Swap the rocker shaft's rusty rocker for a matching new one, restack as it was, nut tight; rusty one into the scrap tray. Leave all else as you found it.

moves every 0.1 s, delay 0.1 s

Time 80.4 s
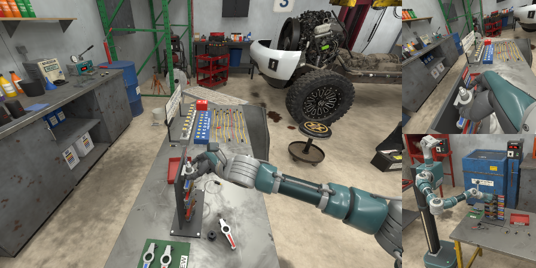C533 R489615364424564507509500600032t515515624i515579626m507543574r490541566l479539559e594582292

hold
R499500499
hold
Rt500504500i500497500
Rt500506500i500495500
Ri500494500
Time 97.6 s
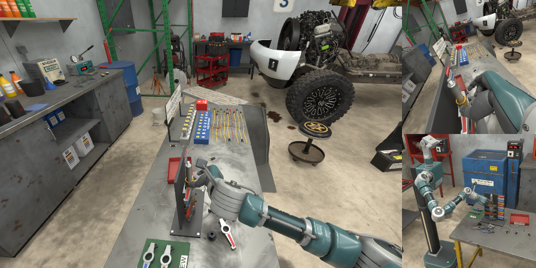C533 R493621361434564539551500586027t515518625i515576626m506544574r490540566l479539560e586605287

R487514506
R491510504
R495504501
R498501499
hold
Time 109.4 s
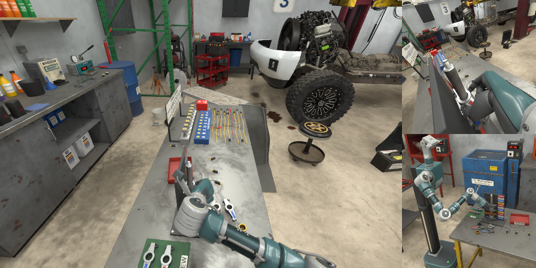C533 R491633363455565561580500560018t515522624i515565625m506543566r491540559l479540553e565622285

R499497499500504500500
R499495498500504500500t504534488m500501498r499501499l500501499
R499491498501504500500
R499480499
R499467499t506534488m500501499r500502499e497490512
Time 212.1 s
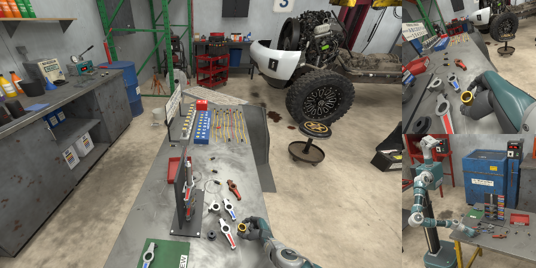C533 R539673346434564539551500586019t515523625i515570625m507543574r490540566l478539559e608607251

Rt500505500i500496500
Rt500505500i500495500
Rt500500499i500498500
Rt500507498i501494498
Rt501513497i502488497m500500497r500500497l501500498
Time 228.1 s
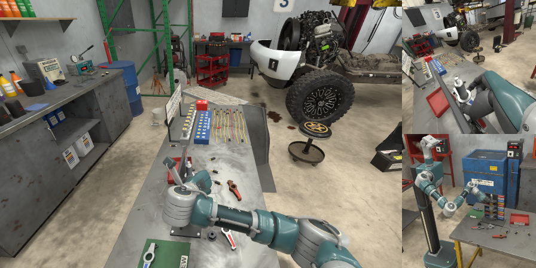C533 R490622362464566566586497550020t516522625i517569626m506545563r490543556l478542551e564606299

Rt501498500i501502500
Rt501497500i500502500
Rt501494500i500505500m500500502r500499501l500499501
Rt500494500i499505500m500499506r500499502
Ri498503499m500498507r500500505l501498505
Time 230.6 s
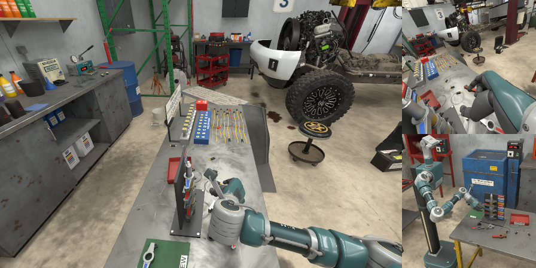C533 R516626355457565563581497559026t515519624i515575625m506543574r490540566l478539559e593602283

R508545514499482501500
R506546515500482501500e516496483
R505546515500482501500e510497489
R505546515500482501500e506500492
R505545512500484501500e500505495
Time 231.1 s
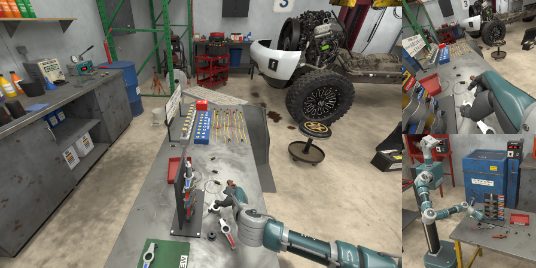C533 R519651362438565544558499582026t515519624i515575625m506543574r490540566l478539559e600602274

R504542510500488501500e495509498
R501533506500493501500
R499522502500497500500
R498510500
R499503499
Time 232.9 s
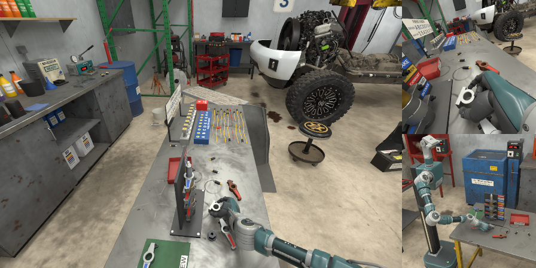C533 R515674368434564539551500586031t515515624i515579625m506543574r490540566l478539559e590613275

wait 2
R499500499t500503500i500498500
Rt500505500i500495500
hold
Rt500504500i500496500
Rt500503500i500496500
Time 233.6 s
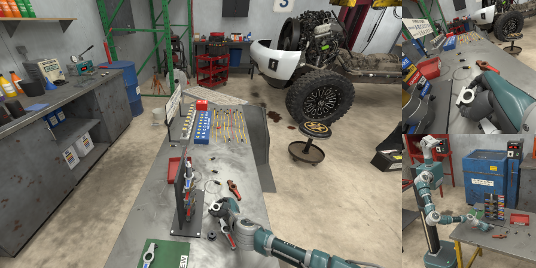C533 R515674368434565539551500586025t515519624i515575625m506543574r490540566l478539559e590613275

Rt500503500i500496500
Rt500503500i500496500
Rt500503500i500496500
Rt500503500
Rt501511498i501488498m500500498r500500498l501501498
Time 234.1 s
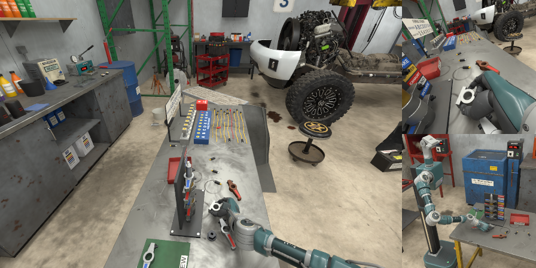C533 R515674368434564539551500586021t515522624i515571625m506543574r490540566l478539559e590613275

Rt502519495i503481494m500500497r500500497l501501497
Rt502520495i503480494m500500497
R499498499t502522494i503477493m500500497r500500497l501501498
R499493499t502519496i502481495m500500497r500500497l501501498e503495503
R499485500t501511498i500488497m500500497l500501498e506490504
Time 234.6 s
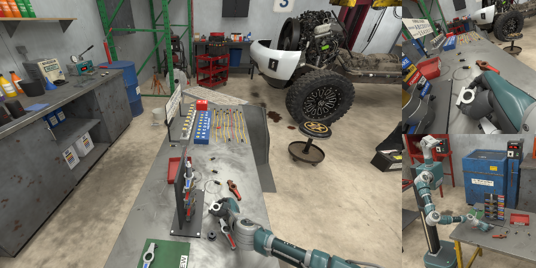C533 R515673368434565539551500586019t514523624i516570625m507544570r490540562l479540556e590613276

R499472500i501488497m500500497r500500497l500500498e510484505
R499462499500498500500m500500497l500500498e514478506
R498453499500495500500t502513497i502486497m500500497r500501497l500501498e518472507
R497449499500493500500t502516497i502483496m500500497l500501498e518467508
R496447499500491500500t502518496i502481495m500501498r500501498e518462508
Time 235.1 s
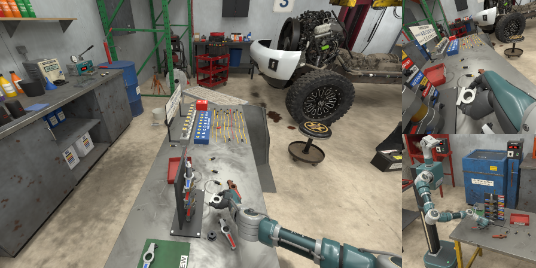C533 R514655368433565536547500588019t514523624i515571626m507544565r490541558l478541552e598600279

R496447498500489500500t503521495i503478494r500501498l500501499e516461507
R497447498500489500500t503523494i504477493m500501499e515461505
R496447499500489501500t503524493i504476492r500501499e512458506
R496447499500489500500r500501499e510458505
R496447499500490500500e509456503
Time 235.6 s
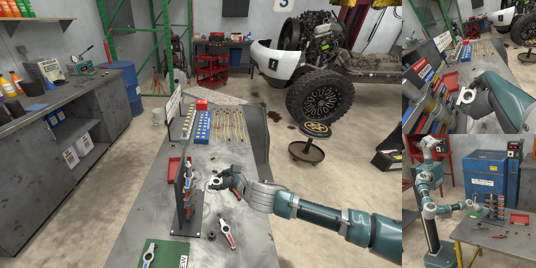C533 R513627367427564523529500596019t514524624i515569625m507545563r490542556l478542551e605579282

R496447498500490500500
R494448498500490500500
R487454497500491500500
R480461498500493500500
R478474498500495500500e491482510
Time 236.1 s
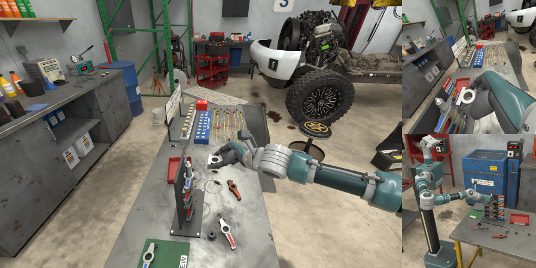C533 R509601366424564510513500599019t514523624i514569625m507545563r490543556l478542551e605560285

R482487498
R490496498
R496498498
hold
hold
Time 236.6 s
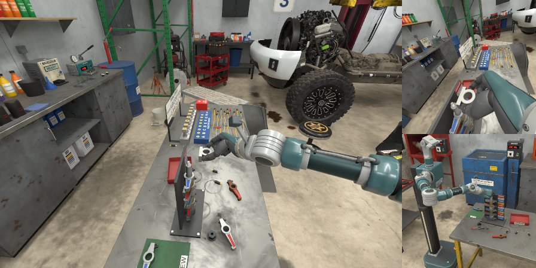C533 R503596366424564507509500600019t514523624i514569625m507545563r490543556l478542551e603557287

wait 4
R499500498
Rt502525493
hold
hold
R489501498
R479502497
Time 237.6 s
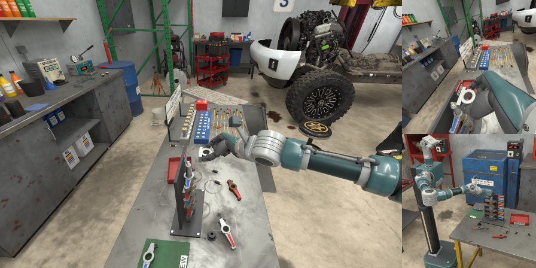C533 R502596366424564508510500600019t514523624i514569625m507545563r490543556l478542551e602558288

R469503496500501501500
R465504495
R472508495
R484512497e492510507
R495516498e497510502
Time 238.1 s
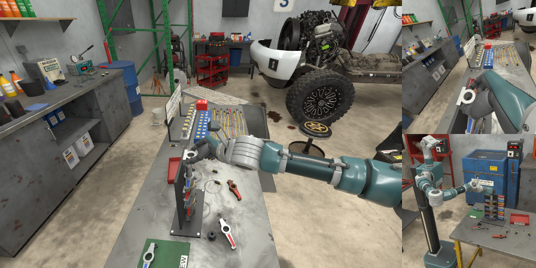C533 R489599364423564508510500599019t514523624i514569625m507545563r490543556l478542551e595564295

R499519498e499512500
R499524499e500515499
R498528499e498517500
R499525499501501500500e499515499
R499518499e499512499
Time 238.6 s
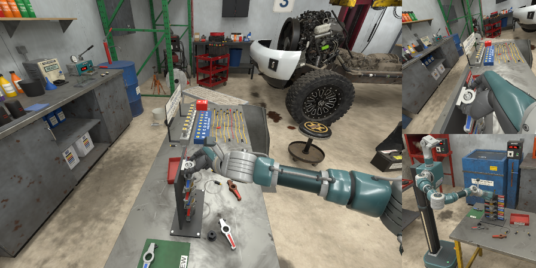C533 R488613364423563509511499599019t514523624i514569625m507545563r490543556l478542551e594572295

R499509499500500500500e498508500
R499503499e499504500
hold
hold
Rt501519495i503483495
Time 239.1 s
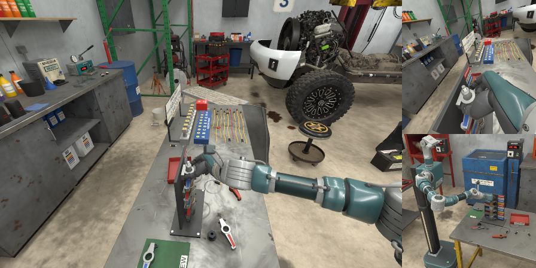C533 R488615364423563509511499599019t514523624i514569625m507545563r490543556l478542551e594574295

Rt500506499i501494499
Rt500499500i500501500
Rt500498500i500501500
Rt500498500i500502500
Rt500498500i500502500
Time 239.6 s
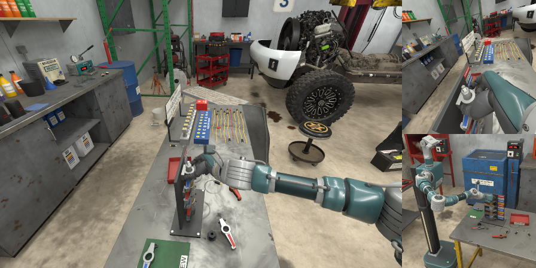C533 R488615364423563509511499599022t514521624i515571625m507545563r490543556l478542551e594574295

Rt500495500i500504500m500500502r500499502l500499501
Rm500499506r500497503l500500503
Rt500498500m500498507r500498506l500499504
Rm500499507r500499504l501498506
R500499499t501501500m500500505r500500503l501497504
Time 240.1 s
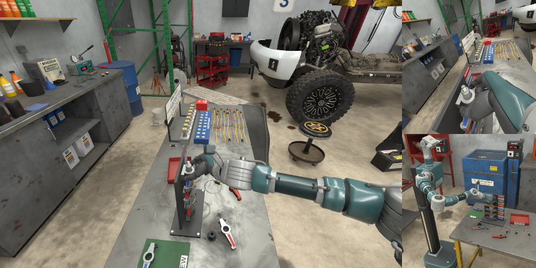C533 R488615364423563509511499599027t514517624i515575625m507543571r490540561l478540557e594574295

R506498498m500501504r500501504l500500502
R515497497l500500502
R527496495r500500503
R537498494500501500500e524490478
R540508490500504500500e524499474
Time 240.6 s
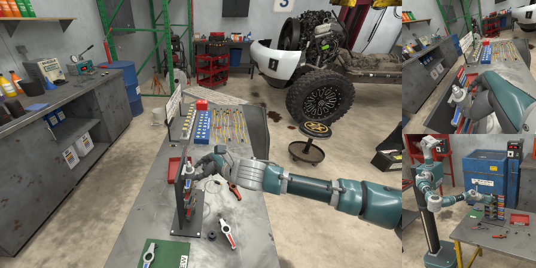C533 R502615363423563510512499599027t515518624i515575625m507544574r490540565l478540559e601571288

R536520484500508500500r500500501e522514471
R528532480500512499500e517526472
R522538478500514499500
R519540477500515500500
R519541476500516500500
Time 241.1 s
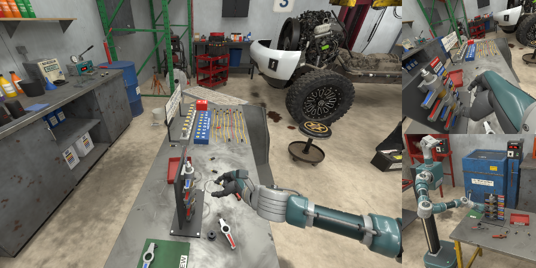C533 R516633353428564527535500594027t515518624i515575625m507544574r490540566l478540559e609584274

R519541476500517500500e503527478
R518541477500516500500e501524481
R518541477500516500500e499523482
R517541477500516500500e497523483
R515540480500513499500e495522486
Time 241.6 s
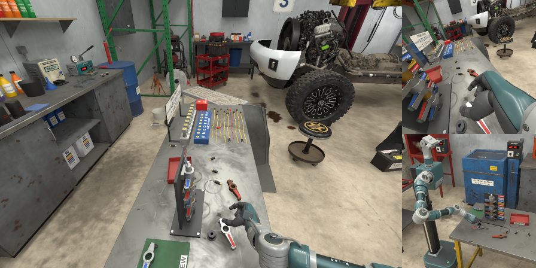C533 R526653342438564546559500580027t515518624i515575625m507544574r490540566l478540559e609598263

R511538485500510499500e493523486
R506530491500506500500e493521487
R502520496500503500500e494516489
R500510499e497509493
hold
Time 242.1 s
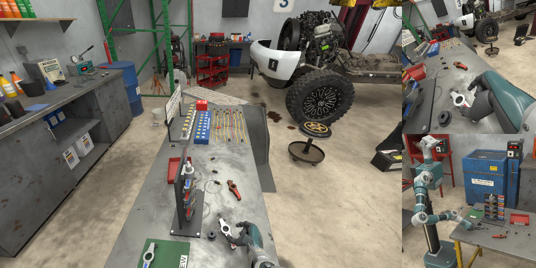C533 R530667339443564552567500574027t515518624i515575625m507544574r490540566l478540559e606607258

hold
hold
R499499499
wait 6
R497503502t500499500i500501500
R494507504
R490511507500501500500e489514502
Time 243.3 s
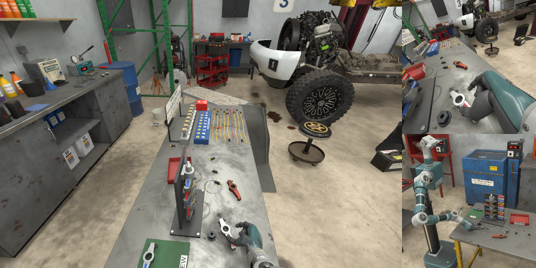C533 R528669340443564552567500574028t515517624i515576625m507544574r490540566l478540559e605609258

R488513508500502499500e485519500
R490513506e487516500
R493509504
hold
R499501500
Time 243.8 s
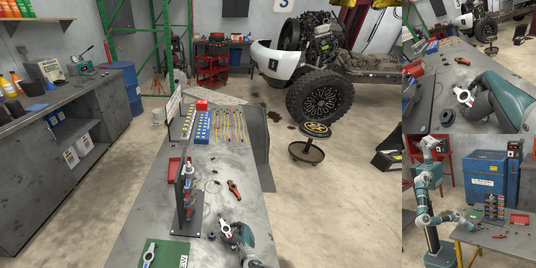C533 R525674343444564553569500573028t515517624i515576625m507544574r490540566l478540559e599615259

hold
hold
Rt500503500i500497500
Rt500506500i500495500
Ri500495500
Rt500505500i500495500
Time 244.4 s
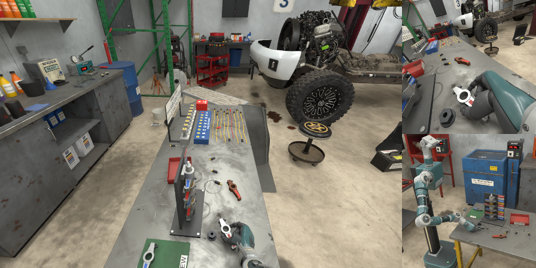C533 R525674343445564553569500573022t515521625i515572625m507544574r490540566l478540559e599615259

Rt500499500i500495500
Rt500499500i500495500
Rt501506499i501495499
Rt501516496i502486496m500500498r500500498l501500498
Rt502526493i503478493m500500497r500500497
R499499499t502527492i504476491m500500497l501500497
R499498499i504475491m500500497r500500497
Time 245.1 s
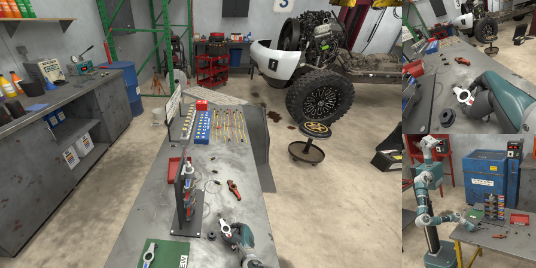C533 R525674343445565553569500573017t515524624i515568625m507544571r490540564l479540557e599615259

R499492499m500500497r500500497l500500498
R499483500m500500497l500500498
R498470501500501500500t504526492m500500497r500500497l500500498
R496459501e508486507
R492451503500503500500t505526492m500500497r500500497l500501498e505487512
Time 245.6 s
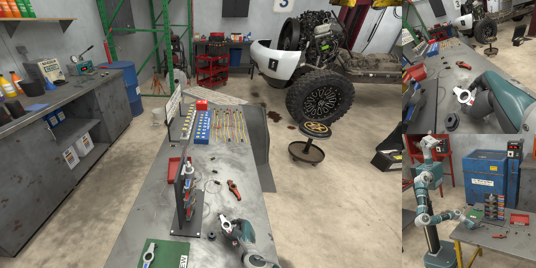C533 R524660344445565553570500572017t513524624i515568625m507544567r491540559l479540554e602612260

R488447507500505500500e499491516
R485446509500505501500m500500497r499501498l500501498e493494520
R484447510500506500500e490496523
R485447509501506500500e486497525
R485447509501506500500m500501499r500501499l500501499e484496527
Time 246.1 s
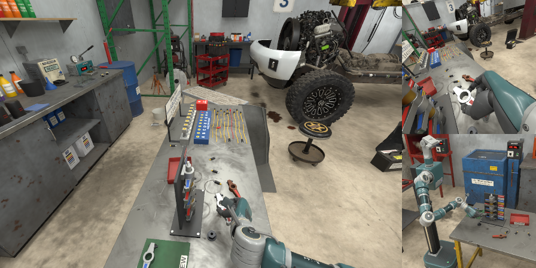C533 R517632349451564559577500564017t514524624i515568625m507544563r490541557l478541552e597609271

R485447509500506500500e481494530
R484447509500506500500e477492533
R484448509500506500500r500502499e475490533
R483449510500506500500e472488534
R479454513500505500500e469488533
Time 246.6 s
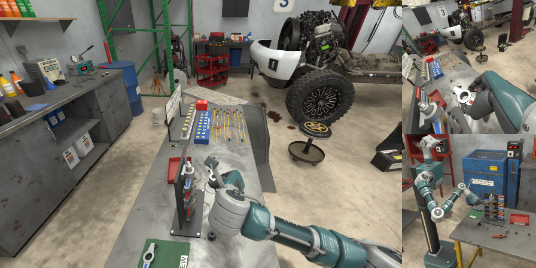C533 R509605355458565564583500555018t514524624i515568625m507545563r490543556l478542551e584604289

R475463514500504500500e467486531
R476476512
R482487508
R491495504
hold
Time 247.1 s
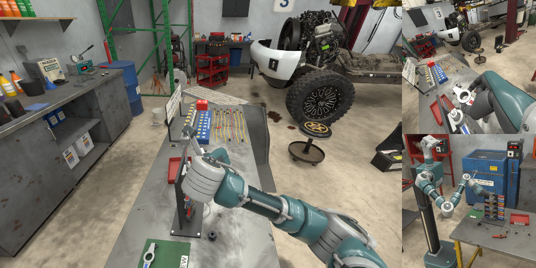C533 R501596360460565565585500553018t514524624i515568625m507545563r490543556l478542551e572600299

hold
R499499498
hold
hold
hold
R491500500
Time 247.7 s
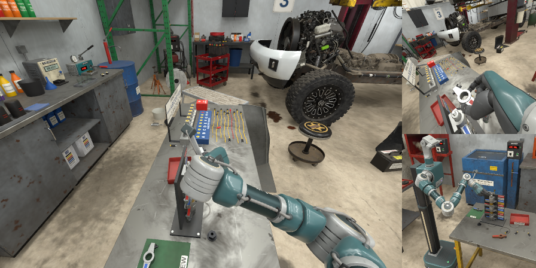C533 R501596360460565565585500553018t514524624i515568625m507545563r490543556l478542551e572600299

R482502501500501500500
R474503503
R473505503499501500500
R481509502499501500500e485501504
R492514500e496503499
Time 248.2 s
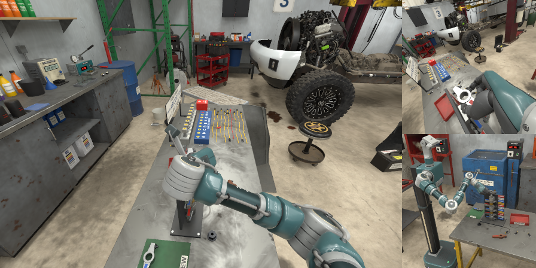C533 R490600362461566564586500552018t514524624i515568625m507545563r490543556l478542551e562601302

R499516499e502507496
R500518498e503508495
R499516498
R499513499
R499508499
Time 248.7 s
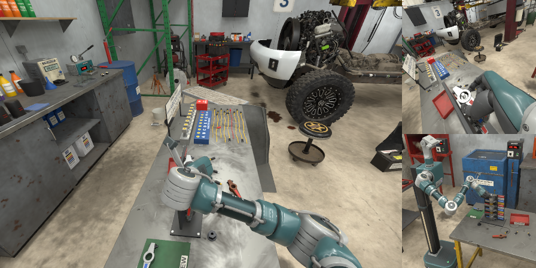C533 R490609362461565565586500552018t514524624i515568625m507545563r490543556l478542551e562605300

hold
R499499498
hold
R499500499t503520495i503482495
Rt501507499i501494499
Rt500499500i500501500
Rt500499500i500501500
Rt500498500i500501500
Rt500498500i500502500
Rt500495500i500505500m500499502r500499501l500499501
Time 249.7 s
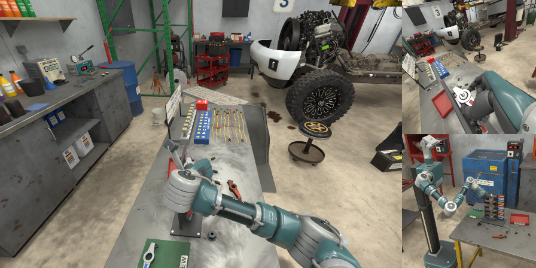C533 R490609362461565565586500552022t514521624i515570625m507545563r490543556l478542551e562605300

Rm500499505r500499502
Rm500499506r500498506l501498505
Rt501496500m499500506r500499504l501499503
R498498498m499500506r500497504l501499506
R501491497m500500505r500498503
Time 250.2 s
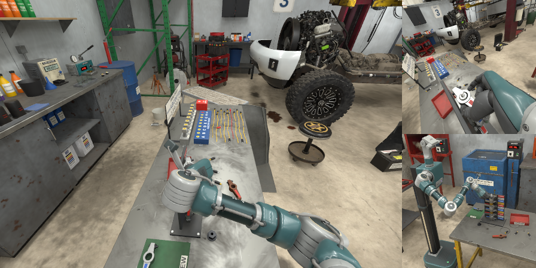C533 R490609362461566565586500552025t514519624i515575625m506544571r490541561l479540556e562605300

R505485496r500499503l500499504
R514486493m500500502r500500502l500500502
R522490489t500501500r500500502l500500501e521495495
R526496487t500502500r500501502
R523502487
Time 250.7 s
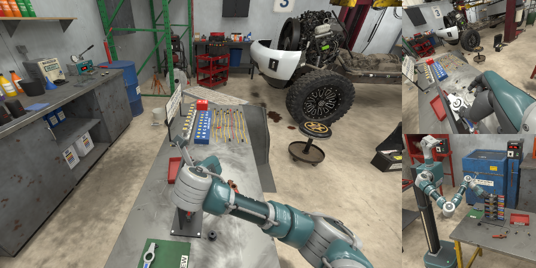C533 R499604358461565565586500552027t515517624i515575625m506544574r490539565l479539559e571603298

R510510492
R497513497
R488509500
R487503500
R499500497
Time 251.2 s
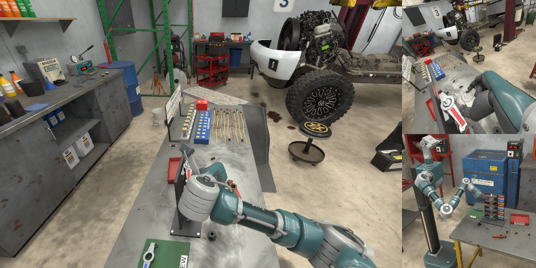C533 R499608357461565565586501552026t515519624i515575625m506544574r490540566l479539560e571606296

R515499494e517496494
R531498491e532494486
R538498491e538494481
R533499492
R522499495
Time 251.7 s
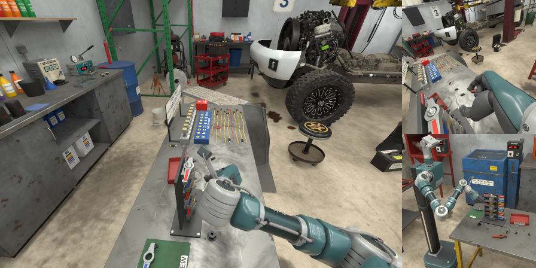C533 R513607353461565565586501552026t515519624i515575625m506544574r490540566l479539560e585604289

R509499498
R501500499
hold
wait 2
Rt500497501i501505501m500500504
R499499499t500487502i502513502m499504522
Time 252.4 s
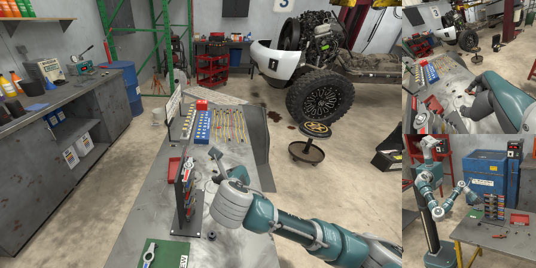C533 R516608353461565565586501552026t515518624i515575625m506544574r490540566l479539560e587603287

Rt500477501i505522501m498526543
Rt500475498i506523498m500552544
Rt500482497i507517497m501556527
Rm502538507
Rm501517500
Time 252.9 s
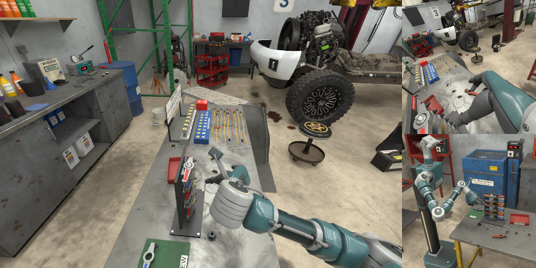C533 R516607353461565565586501552096t515489623i523605625m506601626r490540566l479539560e587603287

hold
Rm500502500
R499500498500500499500t500508501i500493501m500496499
R499502496499498497500t500514501i500487501m500490499
R499505494497494495500t500515501i500486501m500488500
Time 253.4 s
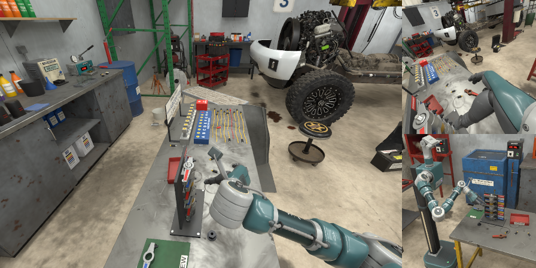C533 R516608352461567564585499553089t515495624i524598625m506601625r490540566l479539560e588603287

R499509491495490492500t500513500i500488500m500487500
R498512488494487489500t500513500i500488500m500487500
R498514487493486488500t500513500i500489500m500488500e512488496
R497516487491485487500t500507500i500490500m500488500e511489497
R497518488491485487500t500504500i500495500m500495500e509492496
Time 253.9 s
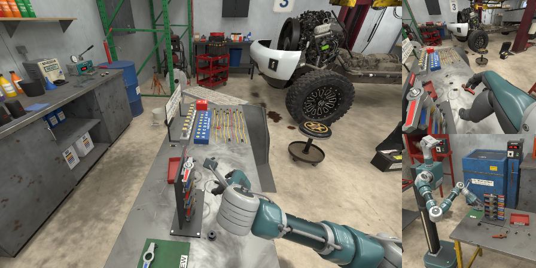C533 R516615346463581546570492571051t515515624i524580626m506582625r490540566l479539560e593599285

R496521489492485487500t500503500i500497500m500495500e507494497
R496525492492485487500i500498500m500499500
R495529495491484486500t500499500i500499500
R494533498491484486500t500502500i500498500m500499500
R493536500492485487500t501511498i499494499m500494499r500500498l500500498
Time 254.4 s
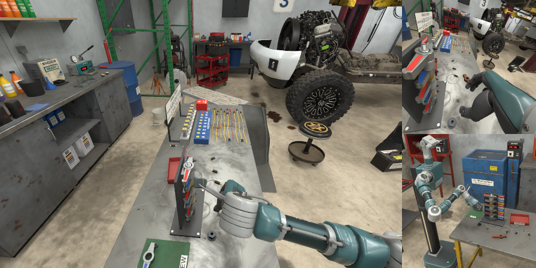C533 R514631342475594522544490589045t515517624i524576626m506578625r490540566l479539560e594598285

R493538501492485487500t500501500i500501500m500499500r499500500l501500500e495501504
R493539501492485487500i500502500r500500501e493500506
R493538501492485487500m500502501l500500501e491502507
R494537501493486488500e490504507
R496537500494490491500e491507504
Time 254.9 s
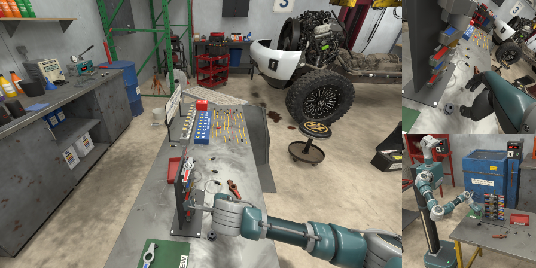C533 R512654342496600503514498599043t515518624i524576625m506576625r490540566l479539560e590599288

R497535499496494495500e492509501
R498528499499497498500
R498518499
R499508499
hold
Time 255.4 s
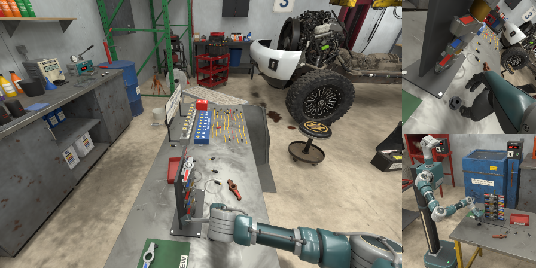C533 R511664342499600500510500600043t515518624i524576625m506576625r490540566l479539560e587603288

hold
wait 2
R498502498500504499500
R497504497500508499500
R494507496500513500500
R493510495500517500500
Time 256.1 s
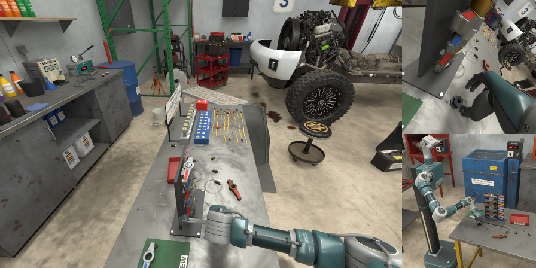C533 R511666342500600500521500598043t515518624i524576625m506576625r490540566l479539560e583606288

R494511494499516499500
R495510496500512499500
R498512497500507500500e492505500
R499512498
R499508499
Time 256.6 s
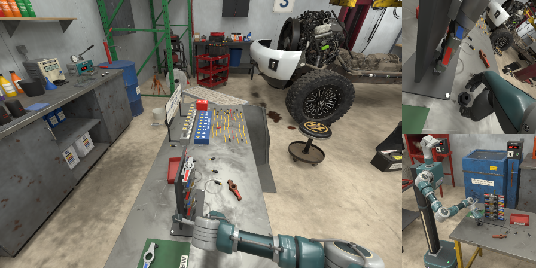C533 R509673340500600499539500592043t515518624i524576625m506576625r490540566l479539560e577611288

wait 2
R499499499
Rt500504500i500497500m500497500
Rt500506500i500495500m500495500
Ri500495500m500495500
Rt500504500i500495500m500495500
